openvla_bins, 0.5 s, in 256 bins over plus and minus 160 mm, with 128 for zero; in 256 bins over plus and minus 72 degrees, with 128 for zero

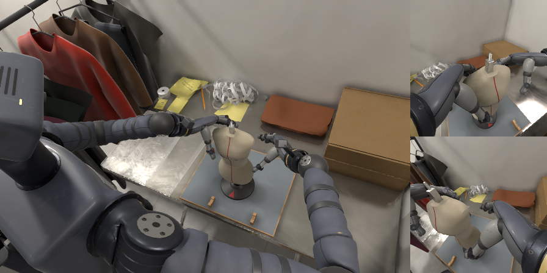R 173 52 907, -62 31 72, 28 -77 58, 96, tips 15 -18 119, 21 111 122, 4 113 122, -13 113 118, -28 111 98. L 64 15 918, 64 67 38, -55 74 -37, 96, tips 15 21 118, 21 -114 120, 4 -114 121, -13 -115 117, -28 -112 96. Base. Camera 1005, -14 -63 -76

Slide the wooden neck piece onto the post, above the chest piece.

128 128 128 128 128 128 255 128 128 128 128 128 128 128 128 128 128 128 128 128 128 128 90 112 138 128 128 128 255 128 128 128 128 128 128 128 128 128 128 128 128 128 128 128 128 128 128
